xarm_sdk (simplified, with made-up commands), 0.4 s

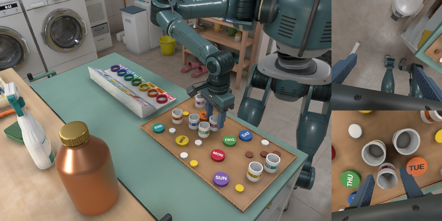R 410 -201 42, 0 0 -100, -57 -82 0, 49. L 446 242 234, 0 0 -100, 0 -100 0, 110. Base. Camera 1046 -31 596, -69 -38 -62, -45 89 -5
right.set_servo_cartesian([410.3, -201.2, 41.7, -180.0, 0.0, -35.0])
right.set_gripper_position(382)
left.set_servo_cartesian([445.9, 242.4, 234.5, 180.0, 0.1, 0.1])
left.set_gripper_position(850)
base.move(0.0, 0.0, 0.0)

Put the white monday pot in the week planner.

right.set_servo_cartesian([410.5, -201.1, 40.8, -180.0, -0.1, -35.0])
right.set_gripper_position(251)
left.set_servo_cartesian([445.9, 242.4, 234.7, 180.0, 0.0, 0.1])
base.move(-0.2, 0.0, 0.0)
